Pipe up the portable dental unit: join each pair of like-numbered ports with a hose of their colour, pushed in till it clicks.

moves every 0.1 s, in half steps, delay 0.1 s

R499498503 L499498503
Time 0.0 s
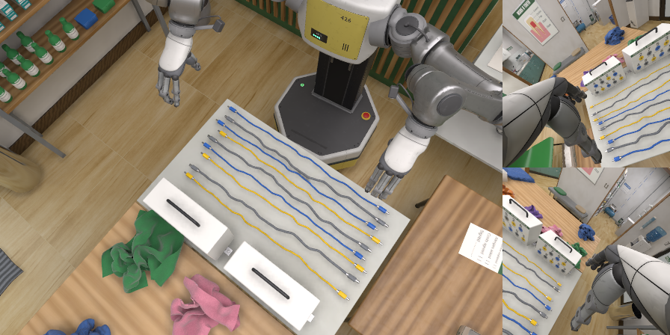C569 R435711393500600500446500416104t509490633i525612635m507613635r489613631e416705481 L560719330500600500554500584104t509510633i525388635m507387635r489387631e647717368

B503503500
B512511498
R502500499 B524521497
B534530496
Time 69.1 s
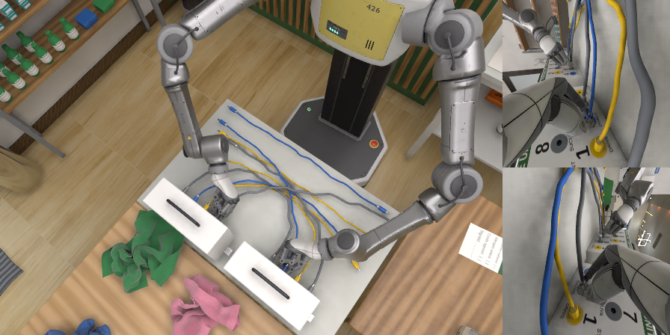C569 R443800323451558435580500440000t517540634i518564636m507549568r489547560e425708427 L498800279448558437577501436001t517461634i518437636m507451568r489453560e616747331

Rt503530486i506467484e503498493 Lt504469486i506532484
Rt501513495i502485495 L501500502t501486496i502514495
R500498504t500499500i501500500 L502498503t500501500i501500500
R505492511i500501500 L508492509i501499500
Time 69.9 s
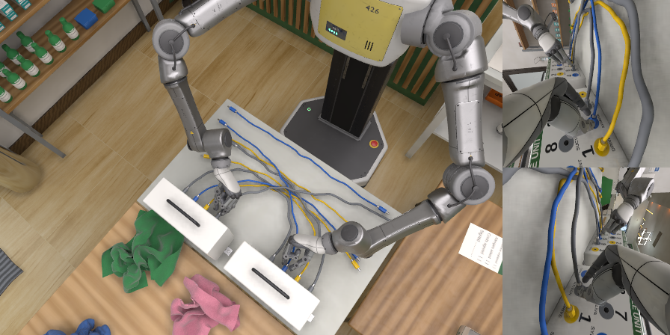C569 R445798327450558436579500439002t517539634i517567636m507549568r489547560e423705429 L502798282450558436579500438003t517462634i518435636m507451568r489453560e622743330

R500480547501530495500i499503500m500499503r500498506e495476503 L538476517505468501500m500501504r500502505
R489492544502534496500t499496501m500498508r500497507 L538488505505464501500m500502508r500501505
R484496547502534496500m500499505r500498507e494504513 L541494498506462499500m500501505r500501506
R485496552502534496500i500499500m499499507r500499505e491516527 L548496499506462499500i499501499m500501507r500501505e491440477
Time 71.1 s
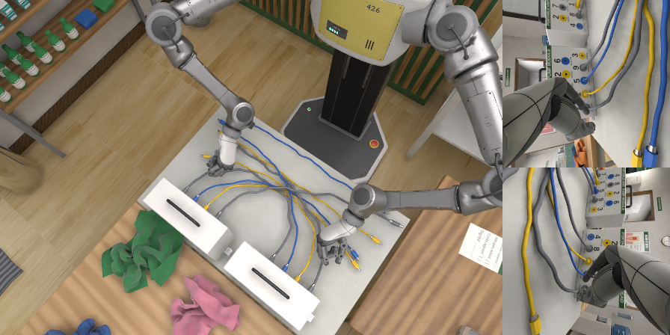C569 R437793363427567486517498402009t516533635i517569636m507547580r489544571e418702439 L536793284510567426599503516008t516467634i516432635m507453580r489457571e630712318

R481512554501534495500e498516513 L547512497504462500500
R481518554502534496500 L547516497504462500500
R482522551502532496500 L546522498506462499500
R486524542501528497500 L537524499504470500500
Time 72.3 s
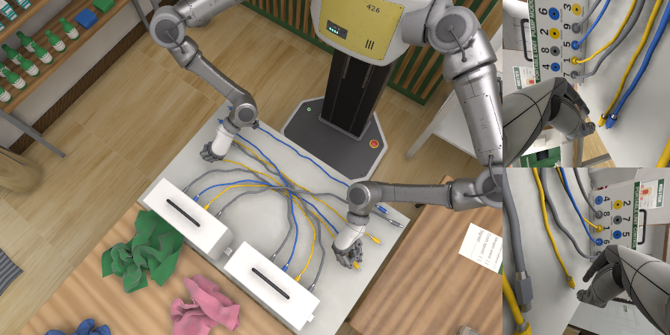C569 R432801381429569514480500402009t516533635i517569636m507547580r489544571e418711444 L552801285540569439584500555008t516467634i516432635m507453580r489457571e629719320

R511528498505498523500e528538457 L485518521480500486500
R507532500504498518500 L491520515485500491500
R505530501 L495518508e476518503
R504522502 L500512504497500499500
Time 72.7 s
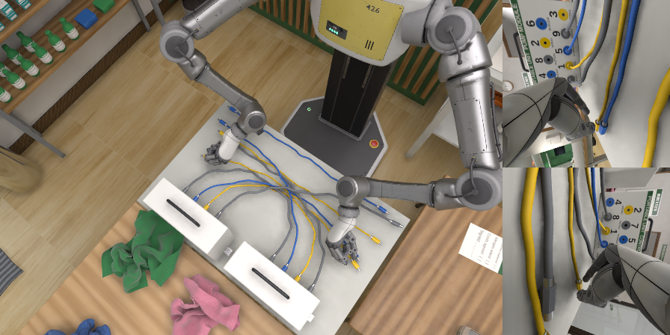C569 R433807380420558515482500402009t516533635i517569636m507547580r489544571e423719437 L549805287545558432584500555008t516467634i516432635m507453580r489457571e622727321

R501514502 L502506503
R499506503500500500500 L505506504
R499506503 L508510505
L509516506
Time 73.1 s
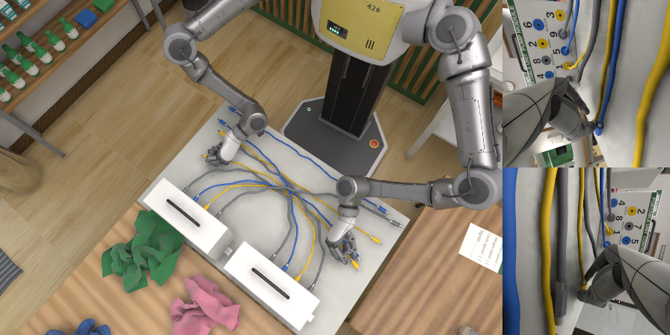C569 R433809380419557515482500402009t516533635i516569636m507547580r489544571e424721437 L550806288545557431584501555006t516465633i516432635m507453580r489457571e620728321

L510520508t499504501
L510512505
Rt500501499 L511506503
L516504483
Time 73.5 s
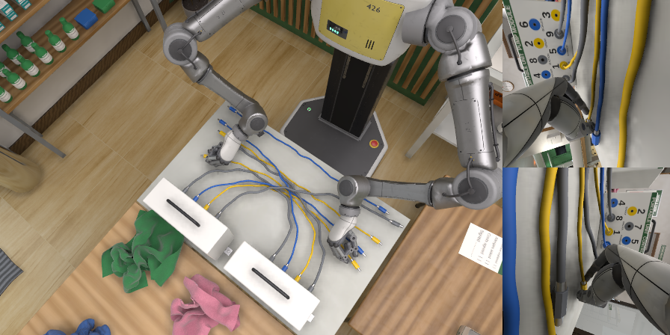C569 R433809380419557515481500402009t516532635i516568636m507547580r489544571e424721437 L551809289545557431584500555007t516466634i516432635m507453580r489457571e621730322

L520504467
L516504472t500502501i500500501
Ri500500499 Lt500499500
Rt500501500 Lt501491498i501507498m500500498r500500499
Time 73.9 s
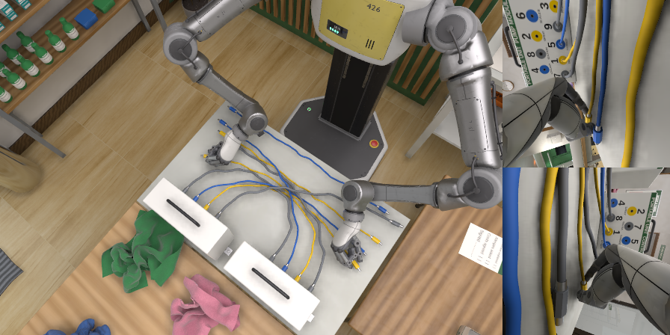C569 R433809380419557515482499402009t516533634i516568636m507547580r489544571e424722437 L554809285545557431584500555009t515468634i516433635m507453580r489457571e623728322

Lt501484496i502513496m500500496r500500497
Rt500506499i501493499 Lt501483495i502514495
R501506502t501519494i503481494m500500497r500500497 L502506499t503474490i504521491m500500497r500500497
R501508502t503531488i506469487 Lt504464483i506529485m500500497r500500497
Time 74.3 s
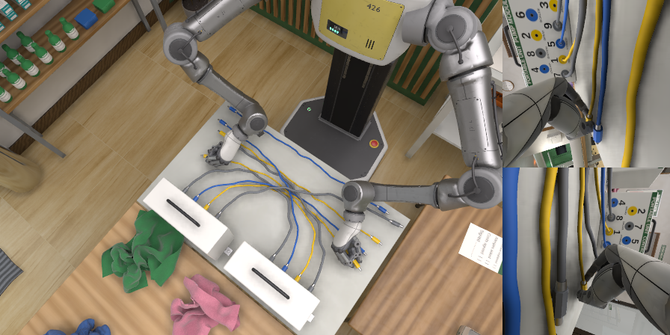C569 R433809380419557515481500402008t516533634i516568635m507547580r489544571e424722437 L554809284545557431584500555003t516464634i517438634m507453577r489457568e624728322

Rt504534485i507467484m500500496r500500497 L500508500t504464483m500500497r500500497
Rt504533485i506471485m500500497r500500497 Lt504465484m500500497r500500497
Rt504533484m500500497r500500497 Lt504466484i506529485m500500497r500499497
R501506502t504534484i506471485m500500497r500500497 L501506502t504466484m500500497r500499497
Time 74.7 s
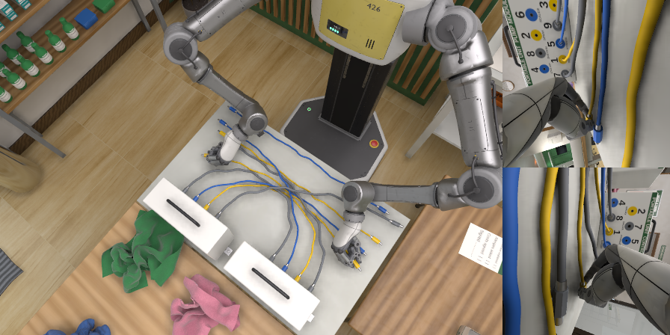C569 R433809380419557515481500402001t516537633i517562634m507547576r489544567e424722437 L554809284545557431584500555001t516463633i517438634m507453574r489457565e623728322

R501494502t504534484m500500497r500501497 L499494503t504466484m500500497r500499497e500490496
R500474500502498499500t504533485i506470485m500500497r500501497 L497478502500504500500t504466484m500500497e502480492
R498446497500490500500t503530487i505472487m500500497r500501497 L489456505498510501500t504466484m500499497r500499498e505470490
R499426494499484503500t502522491i504479491m500500497r500501497 L478444511497518499500t503473489i505523489
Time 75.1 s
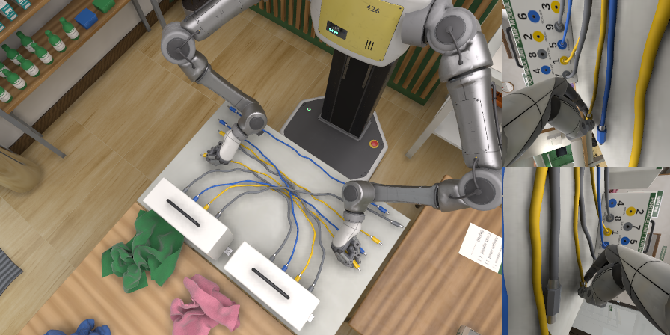C569 R433806380419557514483501401001t517538633i517562634m507547572r489545563e424720437 L553806284544557430585500553001t517462633i517438634m507453570r489455561e624726321

R496426490499476503500t501515495i502485495m500500497e479434508 L465450516497526499500t502481493i503516494m500499498r500499498
R493438485500472504500t501515495i501485494m500500497r500501498e480438513 L455466518496534498500t501486495i502512496m500499498r500499499
R492452479501468502500t501519493i501481492m500501498r500501499e480452529 L446480519499536498500t501484495i502514495m500499499r500499499
R491466477501468502500t501516495i502485494e480468540 L441488522499536498500t501484495
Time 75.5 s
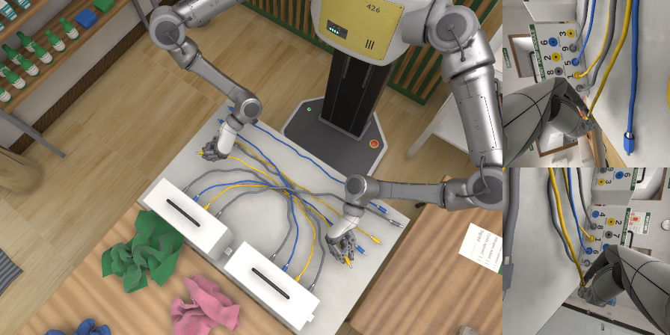C569 R432791376417555499501501400001t516537633i517563635m507547568r489546560e419707440 L545797287529555421594500534002t516463633i517437634m507451567r489454560e625720319

R489474478500468500500t502520493i503482493e483472538 L437488524500538500500t501480493i503518493m500500501r500499500
R489480478500468500500t502523491i504478491e485476540 L436490525500538500500t502476491i504521491
R489482478499468498500t503527488i505475488e487482543 L436490525502536499500t503472488i505525488r500500501
R489486478499466498500t504530487i506471486 L434494526503536501500t503469486i505528486
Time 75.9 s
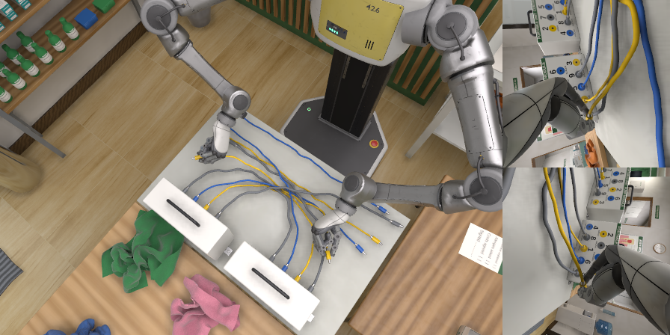C569 R430786370419555480525501403001t517538633i517563635m507548568r489546560e415700448 L530796291507554416600499508002t516462634i518437634m507451567r489453559e622716317

R488488477499466498500t504533484i507469483 L431492526503538501500t504467484i506531484
R490490476501468497500t504532484 L431494526503538501500t504467484e473490493
R489490474501468497500t504532484 L430494524503538501500t504467484e468492494
R488492472501466497500t504532484 L429496522503538501500t503467484e467500496
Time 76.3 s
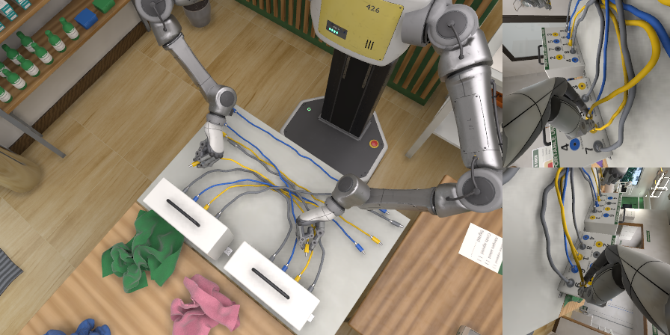C569 R428784365425556464544501410001t517538633i517563634m507548568r489546560e413695455 L516795296487555418599499484001t517462633i517438634m507451567r489453560e616714316

R487494471501466497500t504532485 L428498520503538501500t503467484e469508500
R487494471501466497500t504532485 L428502520504538502500t503467484e467518504
R486498466500468496500t504532485 L428510516504536502500t503467484e471536511
R485502464501468497500t504532484 L427514512503536501500t503467484e479568522
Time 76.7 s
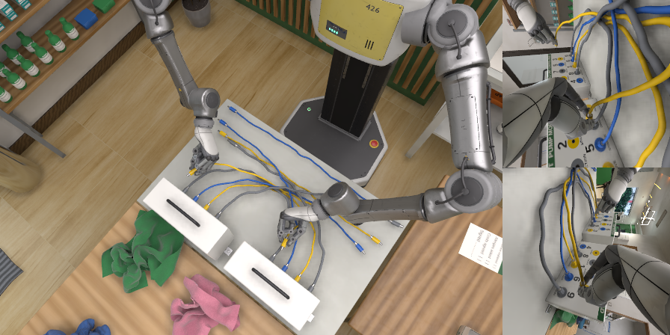C569 R426783357439557445567501426001t517539633i517563634m507548568r489546560e412692458 L497795301462556426589500454001t517462633i517438634m507451567r489453560e610715315

R484506465502474499500t504532485e502520492 L439520504502530499500t503467484e494606541
R483508468502482499500t504532485e505508474 L455526495502522499500t503467484
R491506473502488499500t504532485e505502466 L477520489501512502500t503467484
R493500485t504532485 L493510488t503467484i506531483e503574543
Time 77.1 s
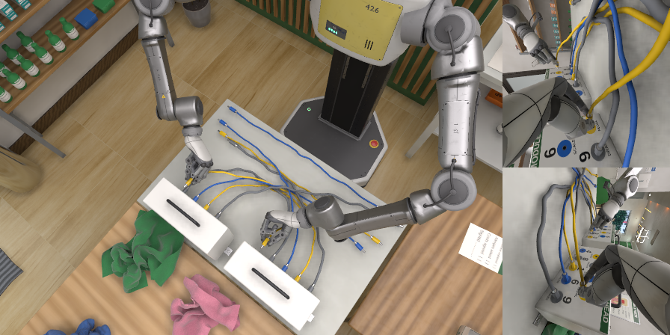C569 R423784349449557435579500438001t517539633i517563634m507548568r489546560e412696458 L484800301449558436578500438001t517462633i517438634m507451567r489453560e607733322

R499496494t503528487i506471486 Lt503467484e497534523
Rt502524490i504476489 Lt503467484
Rt501516494i503483493m500501499r499501499 L499496503t502472488i504527487
Rt501512496i502486495r500501500 L500496500500500500500t501480492i503520491m500500499r500499499
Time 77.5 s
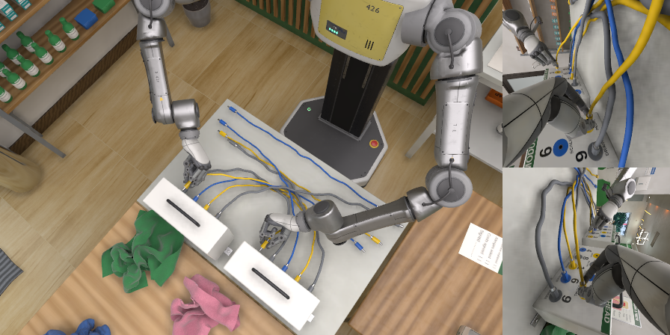C569 R422785347450558435580501439001t517539633i520563635m507548568r489546560e413695455 L484801300448557436578500437001t517462633i518438634m507451568r489453560e608742328

Rt501512496 Lt500487495i501513495
Rt501512496r500500501 Lt500487495r500500499
L502498503t501486495
Lt501485495i502512495m500500501r500501501
